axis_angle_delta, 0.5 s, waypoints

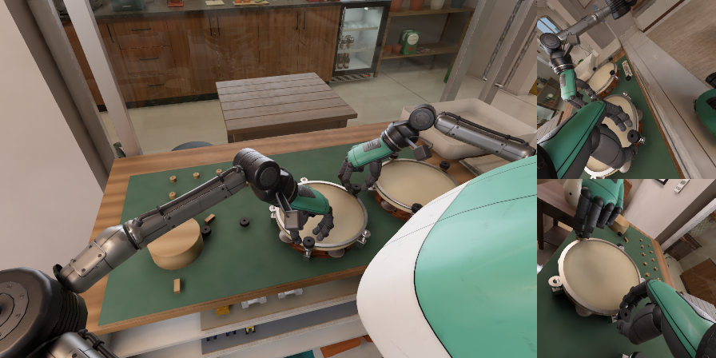R 603 -121 83, 0 -1 -100, 34 94 -1, 18, tips 14 30 124, 23 63 125, 6 64 125, -10 41 61, -22 40 55. L 467 57 99, 0 1 -100, -17 99 1, 31, tips 15 -24 124, 24 -70 125, 6 -70 125, -10 -40 62, -21 -40 55. Base. Camera 112 214 569, 75 -16 -64, -22 -98 -1

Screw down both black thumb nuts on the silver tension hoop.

right position: 0.3 0.2 -0.2; rotation: 0.00 0.00 -1.00 59.0; gripper: 0.2; thumb: 0.2 1.7 -0.5; index: -0.1 -0.6 -0.2; middle: 0.0 -0.9 -0.3; ring: 0.0 0.1 -0.3; little: 0.0 0.1 -0.2
left position: 0.1 -0.1 -0.1; rotation: 0.00 -0.01 1.00 58.7; gripper: 3.1; thumb: 0.0 0.0 0.0; index: 0.0 0.0 0.0; middle: 0.0 0.0 0.0; ring: 0.0 0.0 0.4; little: 0.0 0.0 0.3
base: 0.0 0.0 0.0
